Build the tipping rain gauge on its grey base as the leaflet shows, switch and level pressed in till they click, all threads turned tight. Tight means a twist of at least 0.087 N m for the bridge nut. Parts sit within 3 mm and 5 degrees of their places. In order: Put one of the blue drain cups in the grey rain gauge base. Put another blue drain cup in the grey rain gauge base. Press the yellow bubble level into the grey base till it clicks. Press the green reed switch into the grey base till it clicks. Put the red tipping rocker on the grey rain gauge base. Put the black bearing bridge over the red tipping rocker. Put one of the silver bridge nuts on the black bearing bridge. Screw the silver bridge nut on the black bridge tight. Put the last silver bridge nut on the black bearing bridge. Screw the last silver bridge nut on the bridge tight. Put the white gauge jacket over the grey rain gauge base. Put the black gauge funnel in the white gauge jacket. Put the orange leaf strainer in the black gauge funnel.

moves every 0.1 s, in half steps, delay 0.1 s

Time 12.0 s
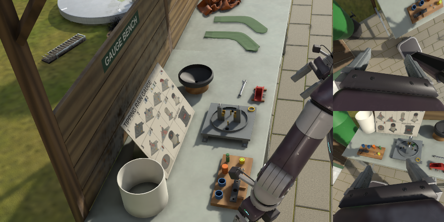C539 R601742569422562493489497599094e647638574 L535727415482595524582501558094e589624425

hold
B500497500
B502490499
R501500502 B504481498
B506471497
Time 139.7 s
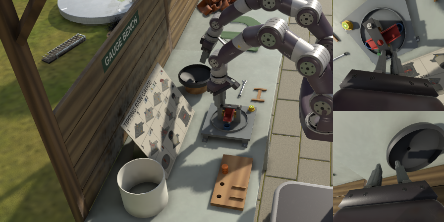C539 R518783692469594514458500409039e592694660 L530784604500600500425500434017e578685573

L502498500500382500500
L502500500500380500500
L502500500500380502500
L501498498500380502500
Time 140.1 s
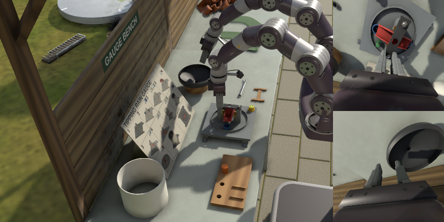C539 R518783692469594514458500409039e592694660 L530784604500600500493500400017e577685574

L501498498502380500500
L501498498502380500500
L501498498500380500500
L502498500500380500500
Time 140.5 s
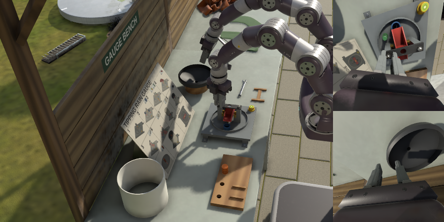C539 R518783692469594514458500409039e592694660 L530784604500600500581500441017e577685573

L502498500500382502500
L501498498500382502500
L501498498500388500500
L501498498500430500500
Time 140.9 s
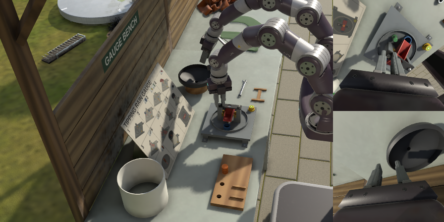C539 R518783692469594514458500409039e592694660 L530784604500600500597500526017e578685573

L502500500500474500500
hold
hold
L501498498500552502483
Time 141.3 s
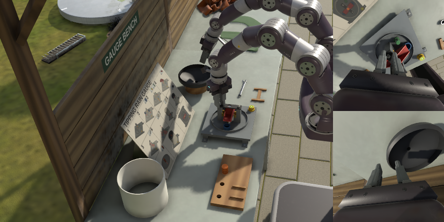C539 R518783692469594514458500409039e592694660 L530784604500600500589500546017e577685573

L501498498500600500500
L501498498500618500500
L502498500500620500500
L502498500500620500500
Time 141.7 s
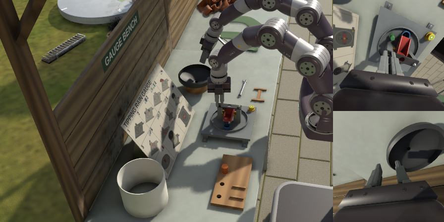C539 R518783692469594514458500409039e592694660 L530784604500600500598500478009e578685573

L504498499500620500500
L504498499500620500500
L503498497500620500500
L503500497500620500500
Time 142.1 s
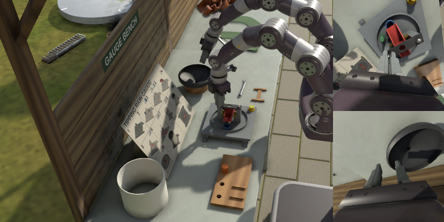C539 R518783692469594514458500409039e592694660 L530784604500600501543501410009e578685573

L503500497500620500500
L503500497500620500500
L503500497498620500500
L503500497498618500500
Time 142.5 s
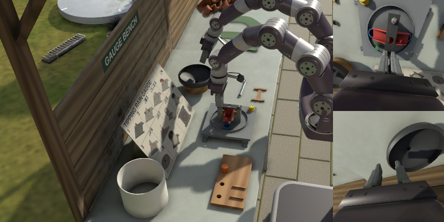C539 R518783692469594514458500409039e592694660 L530784604500600501456501410009e578685573

L503500497498618500500
L503500497500620500500
L503500497500620500500
L503500497498620500500
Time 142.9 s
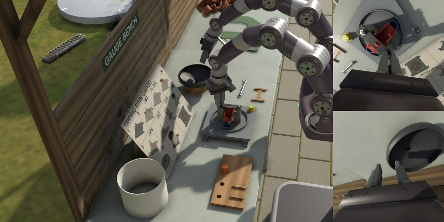C539 R518783692469594514458500409039e592694660 L530784604500600501403500477009e578685573

L503500497498620500500
L503500497498620500500
L501500498500620500500
L501500498500620500500
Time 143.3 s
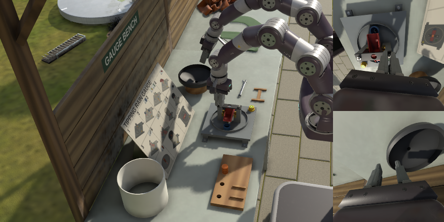C539 R518783692469594514458500409039e592694660 L530784604500600501422499562009e578685573

L501500498500620500500
L501500498500620500500
L501500498500612500500
L501500498500570500500
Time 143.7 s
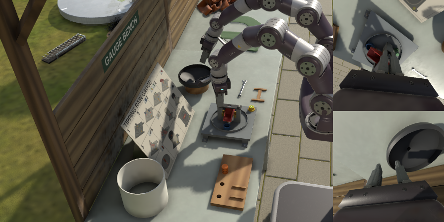C539 R518783692469594514458500409039e592694660 L530784604500600501499499600009e577685573

hold
L501500498500504500500
hold
hold
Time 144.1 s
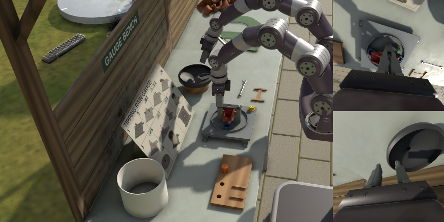C539 R518783692469594514458500409039e592694660 L530784604500600501520499598009e577685573

L501500498500450500510
L501500498500400500508
L501500498500380500500
L503500497500380500500
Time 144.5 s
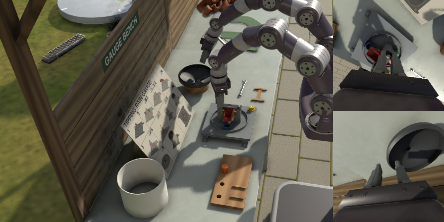C539 R518783692469594514458500409039e592694660 L530784604500600501473499596017e577685573

L504500499500380500500
L502500500500380500500
L502500500500380500500
L500500498500380500500
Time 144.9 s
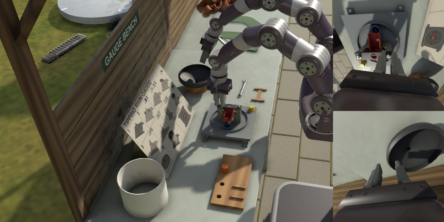C539 R519783692469594514458500409039e592694660 L530784604500600501408500539017e577685573

L500500498500380500500
L501500498500380500500
L501500498500380500500
L501500498500380500500
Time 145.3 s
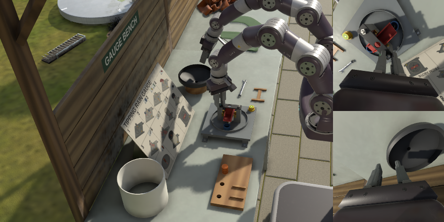C539 R518783692469594514458500409039e592694660 L530784604500600501412500452017e577685573

L501500498500380500500
L500500498500380502500
L500500498500380502500
L500500500500380500500
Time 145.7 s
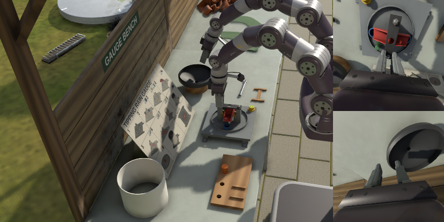C539 R519783692469594514458500409039e592694660 L530784603499600500482500402017e578685573

L500500500502380500500
L500500500502380501500
L501500498500380500500
L504500499500380500500
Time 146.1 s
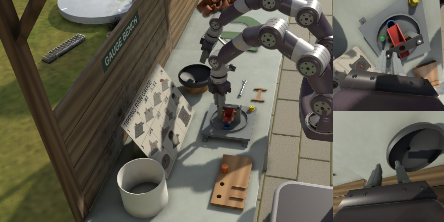C539 R518783692469594514458500409039e592694660 L530784604500600501566501425017e578685573

L502500500500380500500
L500500500500380502500
Re498504500 L500500498500380502500e495496503
L501500498500390500500
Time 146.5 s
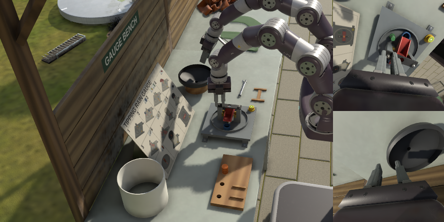C539 R519783692469594514458500409039e592694660 L530784604500600500600500505017e577685573

L501500498500430500500
L502500500
L502500500500496502500
hold
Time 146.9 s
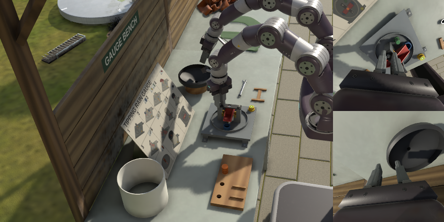C539 R519783692469594514458500409039e592694660 L530784604500600500589500545017e577684574

hold
L502500500500552500483
L502500500500600500500
L502500500500618500500
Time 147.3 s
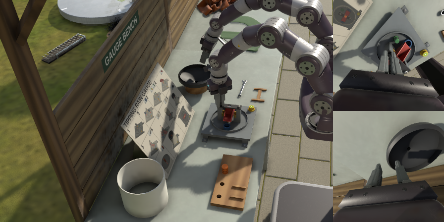C539 R518783692469594514458500409039e592694660 L530784604500600500597500522009e577684574

L502500500500622500500
L502500500500622500500
L504500499500620500500
L504500499500620500500
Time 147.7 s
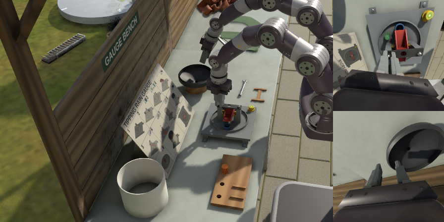C539 R518783692469594514458500409039e592694660 L530784604499600501578501438009e577684574

L504500499498620500500
L504500499498620500500
L503500497500620498500
L503500497500620498500
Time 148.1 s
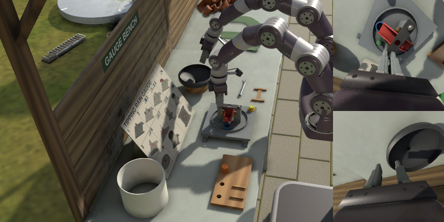C539 R518783692469594514458500409039e592694660 L530784604499600501500501400009e577684574

L503500497498620500500
L503500497498618500500
L503500497500618500500
L503500497500620500500
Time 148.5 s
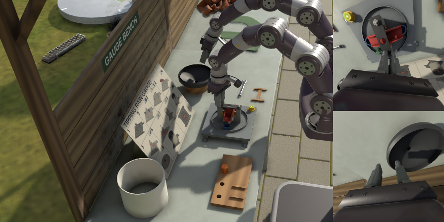C539 R518783692469594514458500409039e592694660 L530784604500600501422500437009e577684574

L503500497498620500500
L503500497498620500500
L503500497500612500500
L503500497500570500500
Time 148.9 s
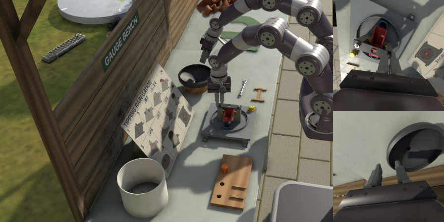C539 R518783692469594514458500409039e592694660 L530784604500600501402500521009e577684574

L501500498500526500500
hold
hold
L501500498500524500500
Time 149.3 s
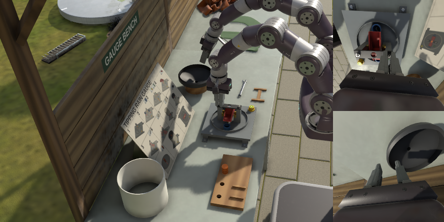C539 R519783692469594514458500409039e592694660 L530784604500600501409500541009e577684574

L501500498500548500500
L501500498500558500500
L501500498500560500500
L501500498500560500500
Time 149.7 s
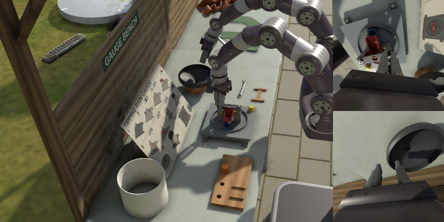C539 R518783692469594514458500409039e592694660 L530784604500600501428500569009e577684574

L501500498500560500500
L501500498500560502500
L501500498500560502500
L501500498500560500500
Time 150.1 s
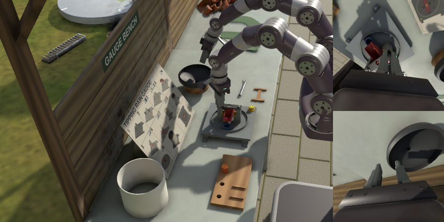C539 R518783692469594514458500409039e592694660 L530784604500600501465499594010e577684574

L501500498500556500500
L501500498500536500500
hold
hold
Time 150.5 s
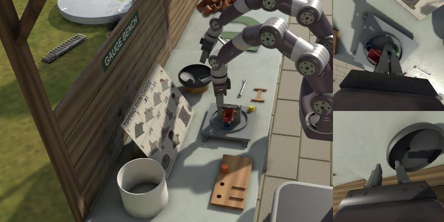C539 R518783692469594514458500409039e592694660 L530784604500600501497499600010e577684574

hold
L501500498500500500512
hold
hold
hold
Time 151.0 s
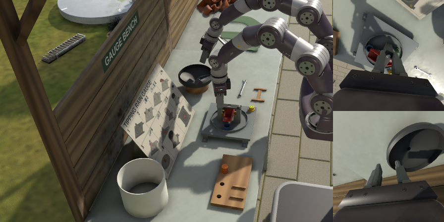C539 R518783692469594514458500409039e592694660 L530784604500600501497499600022e577684574

L501494498
L501482498
L506466492500492500500
L514456480500478498500
L513452460501460496500
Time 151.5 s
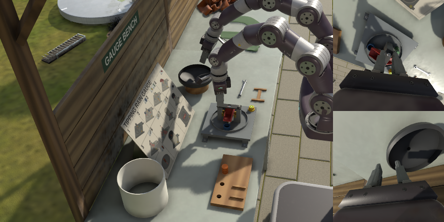C539 R518783692469594514458500409039e592694660 L531781603500600501495499600022e579683573

L500450438503442493500
L488454423502430491500
L478462421504424491500
L473472428504426491500
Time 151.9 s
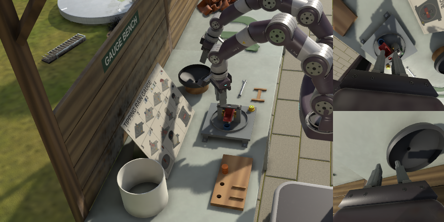C539 R519783692469594514458499409039e592694660 L531770591504600503457499590022e582676564

L473476436504430493500
L474482440505430495500
L480490451505442497500
L490496474504470499500
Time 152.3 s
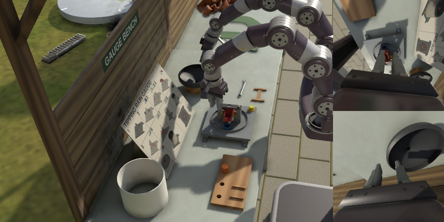C539 R518783692469594514458500409039e592694660 L524765577506599511416499555022e580675556

L498498492500492500500
hold
hold
L502498500
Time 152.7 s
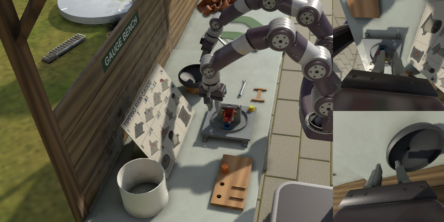C539 R518783692469594514458500409039e592694660 L523765574505599513410499543022e579674554

L499498496501498504514
L491498488505490511500
L478498474508478517500
L462496453512460518500
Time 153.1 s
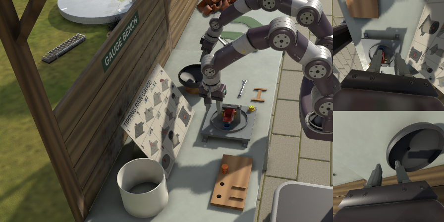C539 R518783692469594514458500409039e592694660 L522765573501599514408496540036e580674553

L453496439516444515500
L447494432517432510500
L447492432518426506500
L452490435519424502500
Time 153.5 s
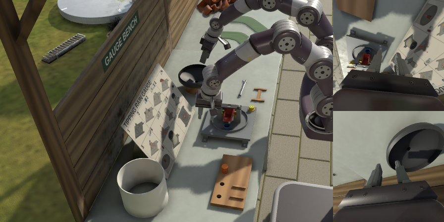C539 R518783692469594514458500409039e592694660 L512764561484596522401484501036e581673546

L455492439518424500500
L457492440518424496500
L459492440515422494500
L459492440513422495500
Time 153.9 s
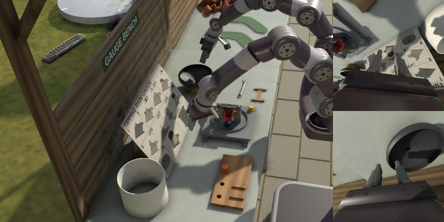C539 R518783692469594514458500409039e592694660 L501763548472593523417489446036e578675540

L459492440512422497500
L459492438508422500500
L458492436506422501500
L458494434503422503500
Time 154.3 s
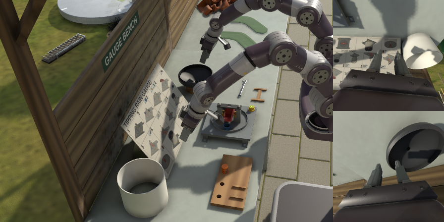C539 R518783692469594514458500409039e592694660 L492762534465593513461498408036e574677537

L456496432502422508500
L453496429498422511500
L452498425496424511500
L451502423494430512500
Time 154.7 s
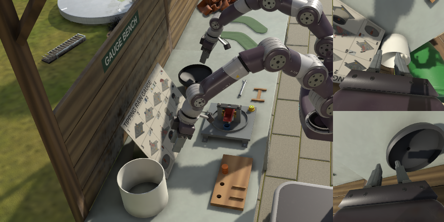C539 R518783692469594514458500409039e592694660 L483761521460591496511500401036e569682535

L452510427494442510500
L459520440495464505500
L468526458497484503500
L480522476499494502500
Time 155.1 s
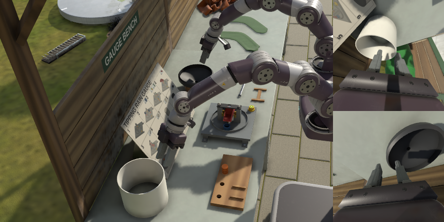C539 R518783692469594514458500409039e592694660 L472764504462589474557500418036e559692532

L491516490
hold
hold
hold
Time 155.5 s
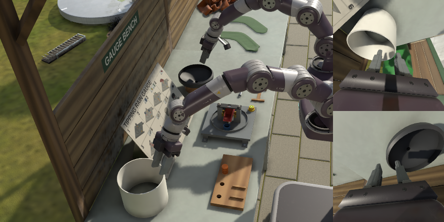C539 R518783692469594514458500409039e592694660 L469768500462588472560500420036e556697531

hold
L502498501
L503498503
hold
hold
